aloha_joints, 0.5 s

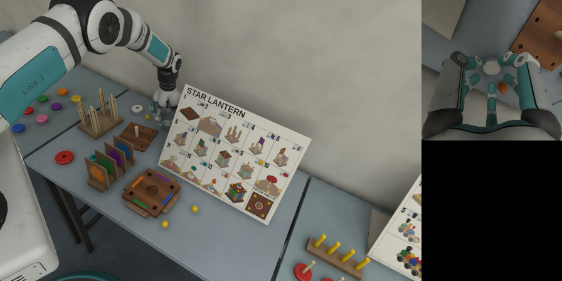R joints -32 71 60 0 49 -65, 639 360 41, 0 0 -100, -12 99 0, 48, tips 0 -32 147, 31 -10 147, 19 26 146, -19 26 146, -31 -10 147. Torso joints 784. Base. Camera 214 -346 755, 50 51 -70, 79 -59 13
[-0.555, 1.240, 1.040, 0.001, 0.856, -1.140, 0.31, 0.000, -0.032, 0.147, 0.031, -0.010, 0.147, 0.019, 0.026, 0.146, -0.019, 0.026, 0.146, -0.031, -0.010, 0.147, 0.784, 0.000, 0.000, 0.000]

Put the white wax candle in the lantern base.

[-0.553, 1.290, 1.003, 0.009, 0.848, -1.148, 0.24, 0.000, -0.029, 0.145, 0.026, -0.008, 0.145, 0.017, 0.023, 0.145, -0.017, 0.023, 0.145, -0.026, -0.008, 0.145, 0.784, 0.000, 0.000, 0.000]
